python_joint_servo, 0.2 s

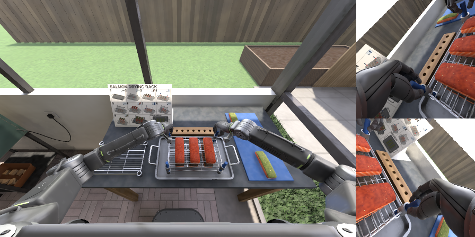R joints 36 57 -57 105 43 -43 24, 521 -228 126, 7 2 -100, 90 42 7, 14, tips 13 26 105, 20 51 105, 5 54 106, -8 36 47, -18 35 43. L joints 39 32 -63 103 23 -61 40, 519 51 124, 7 -4 -100, -91 42 -8, 13, tips 12 -26 104, 20 -50 105, 5 -54 105, -9 -36 47, -18 -35 43. Torso joints 874. Base. Head 0 49. Camera 132 -1 702, 66 0 -75, 0 -100 0
right.servo_j([0.621, 0.995, -0.998, 1.827, 0.758, -0.756, 0.427])
right.gripper.move(0.014)
right.move_thumb(0.013, 0.026, 0.105)
right.move_index(0.020, 0.051, 0.105)
right.move_middle(0.005, 0.054, 0.106)
right.move_ring(-0.008, 0.036, 0.047)
right.move_little(-0.018, 0.035, 0.043)
left.servo_j([0.681, 0.555, -1.092, 1.804, 0.408, -1.061, 0.702])
left.gripper.move(0.013)
left.move_thumb(0.012, -0.026, 0.104)
left.move_index(0.020, -0.050, 0.105)
left.move_middle(0.005, -0.054, 0.105)
left.move_ring(-0.009, -0.036, 0.047)
left.move_little(-0.018, -0.035, 0.043)
torso.move(0.874)
base.move(0.000, 0.000, 0.000)
head.move(0.000, 0.849)

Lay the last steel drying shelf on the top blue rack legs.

right.servo_j([0.621, 0.994, -0.998, 1.828, 0.757, -0.757, 0.428])
right.gripper.move(0.017)
right.move_thumb(0.013, 0.024, 0.104)
right.move_index(0.020, 0.053, 0.105)
right.move_middle(0.005, 0.054, 0.105)
right.move_ring(-0.008, 0.033, 0.050)
right.move_little(-0.018, 0.034, 0.046)
left.servo_j([0.681, 0.556, -1.092, 1.803, 0.409, -1.060, 0.701])
left.gripper.move(0.015)
left.move_thumb(0.013, -0.025, 0.104)
left.move_index(0.020, -0.053, 0.105)
left.move_middle(0.005, -0.053, 0.105)
left.move_ring(-0.009, -0.035, 0.050)
left.move_little(-0.018, -0.034, 0.043)
